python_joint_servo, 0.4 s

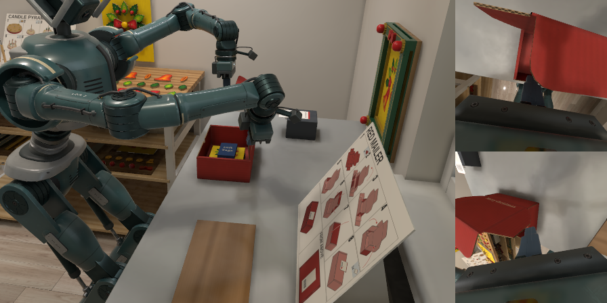R joints 93 23 -87 52 -57 90 -170, 572 -95 960, -20 53 -83, 30 -77 -56, 0. L joints 117 47 -107 104 109 -82 57, 458 191 974, 5 -9 -99, 5 -99 9, 0. Torso joints 310. Base. Camera 667 -1046 1408, -14 88 -45, 99 17 2
right.servo_j([1.628, 0.400, -1.512, 0.905, -0.987, 1.571, -2.974])
right.gripper.move(0.000)
left.servo_j([2.040, 0.817, -1.874, 1.811, 1.900, -1.439, 0.988])
left.gripper.move(0.000)
torso.move(0.310)
base.move(0.000, 0.000, 0.000)

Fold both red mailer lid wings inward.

right.servo_j([1.626, 0.400, -1.512, 0.905, -0.987, 1.569, -2.976])
left.servo_j([1.965, 1.079, -1.848, 1.640, 2.012, -1.458, 0.565])
torso.move(0.312)
